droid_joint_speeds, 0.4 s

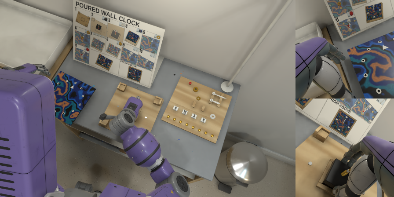R joints 50 28 -51 117 3 -87 63, 477 -71 34, 8 5 -100, 99 -11 7, 51, tips 16 14 124, 24 80 125, 6 80 125, -10 43 56. L joints 79 83 -76 101 91 -31 10, 473 356 75, -6 -25 -97, -99 15 2, 89, tips 15 5 125, 21 -99 125, 4 -99 125, -12 -100 122. Torso joints 439. Base. Camera 152 -238 1033, 37 11 -92, 28 -96 0

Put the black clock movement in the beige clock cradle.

[-0.02, 0.01, -0.01, 0.02, -0.04, -0.03, 0.02, 0.63, 0.000, 0.000, 0.000, 0.000, 0.000, 0.000, 0.000, 0.000, 0.000, 0.000, 0.000, 0.000, 0.00, 0.00, 0.00, 0.00, 0.00, 0.00, 0.00, 0.07, 0.000, 0.000, 0.000, 0.000, 0.000, 0.000, 0.000, 0.000, 0.000, 0.000, 0.000, 0.000, 0.000, 0.000, 0.000, 0.000]
